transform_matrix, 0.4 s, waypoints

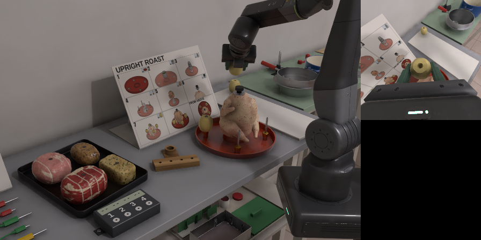R 300 -389 261, -3 -70 -72, -100 4 0, 48. Camera 485 1054 763, 0 -89 -45, -100 -2 2
matrix: -0.025 -0.999 -0.028 0.300 -0.715 0.038 -0.699 -0.389 0.699 0.002 -0.715 0.261; gripper: 0.048

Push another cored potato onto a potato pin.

matrix: -0.020 -1.000 -0.021 0.296 -0.721 0.029 -0.692 -0.265 0.692 0.001 -0.721 0.277; gripper: 0.042
